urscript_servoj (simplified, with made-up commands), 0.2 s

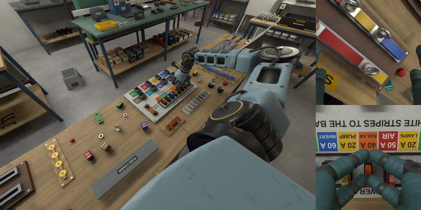R joints 36 94 -53 92 -87 58 -91, 426 -543 943, 24 0 -97, 0 -100 0, 0, tips 19 -5 131, 19 8 130, -19 5 127, -19 -8 130. L joints 132 99 -116 125 -86 106 -19, 333 400 1082, 0 0 -100, 68 -73 0, 112, tips 19 66 131, 19 -66 131, -19 -66 131, -19 66 131. Torso joints 753. Base. Head -45 51. Camera 102 -49 1448, 45 -45 -77, -70 -71 0
right: servoj([0.6203, 1.6380, -0.9333, 1.6056, -1.5205, 1.0177, -1.5939])
right: rq_move(255)
right: set_thumb([0.019, -0.005, 0.131])
right: set_index([0.019, 0.008, 0.130])
right: set_middle([-0.019, 0.005, 0.127])
right: set_ring([-0.019, -0.008, 0.130])
left: servoj([2.2982, 1.7315, -2.0300, 2.1896, -1.5042, 1.8473, -0.3257])
left: rq_move(0)
left: set_thumb([0.019, 0.066, 0.131])
left: set_index([0.019, -0.066, 0.131])
left: set_middle([-0.019, -0.066, 0.131])
left: set_ring([-0.019, 0.066, 0.131])
set_torso([0.753])
set_base([0.000, 0.000, 0.0000])
set_head([-0.7805, 0.8869])

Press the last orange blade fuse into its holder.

right: servoj([0.6269, 1.6763, -0.9261, 1.6429, -1.4970, 1.0218, -1.5873])
right: set_thumb([0.019, -0.003, 0.130])
right: set_index([0.019, 0.004, 0.129])
right: set_middle([-0.019, 0.003, 0.129])
right: set_ring([-0.019, -0.004, 0.129])
left: servoj([2.3005, 1.7326, -2.0270, 2.1881, -1.5022, 1.8514, -0.3277])
set_torso([0.752])
set_base([0.000, 0.000, -0.0001])
